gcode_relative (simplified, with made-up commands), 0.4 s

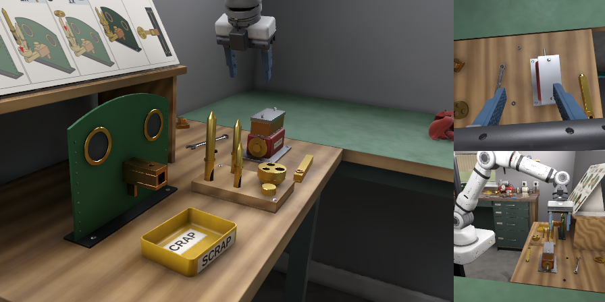R 666 -45 1001, 8 -42 -90, -99 -17 0, 66. Camera 205 720 1132, 52 -79 -33, -82 -57 6

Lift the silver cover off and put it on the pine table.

G91 G1 X-29.5 Y-23.9 Z-49.2 A-7.9 B-1.4 C-0.2 S66.1
